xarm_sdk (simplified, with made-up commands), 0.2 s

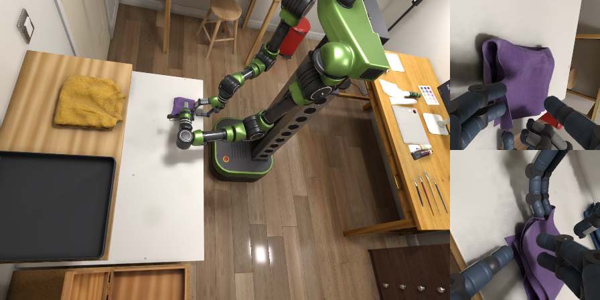R 462 103 835, 81 19 -56, 59 -30 75, 24, tips 0 -21 145, 12 20 146, -12 20 147. L 532 121 856, 0 -73 -68, -4 -68 73, 40, tips 0 29 146, 12 -28 147, -12 -28 146. Base. Camera 644 854 2041, -24 -40 -89, -97 3 25
right.set_servo_cartesian([461.6, 103.0, 835.2, 126.7, -20.8, 88.7])
right.set_gripper_position(161)
right.move_thumb(0.0, -21.0, 145.0)
right.move_index(11.5, 20.2, 146.4)
right.move_middle(-11.5, 19.7, 146.5)
left.set_servo_cartesian([532.5, 121.1, 856.0, 133.0, -1.8, -1.8])
left.set_gripper_position(268)
left.move_thumb(0.0, 29.1, 145.6)
left.move_index(11.5, -27.8, 146.7)
left.move_middle(-11.5, -27.7, 146.4)
base.move(0.0, 0.0, 0.0)

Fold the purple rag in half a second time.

right.set_servo_cartesian([462.0, 107.9, 834.6, 127.8, -27.2, 83.2])
right.set_gripper_position(162)
right.move_thumb(0.0, -21.1, 145.0)
right.move_index(11.5, 20.3, 146.3)
right.move_middle(-11.5, 19.8, 146.4)
left.set_servo_cartesian([532.5, 121.0, 856.0, 133.0, -1.8, -1.8])
left.set_gripper_position(270)
left.move_thumb(0.0, 29.3, 146.0)
left.move_index(11.5, -28.1, 146.8)
left.move_middle(-11.5, -27.5, 146.4)
base.move(-0.1, -0.1, 0.0)
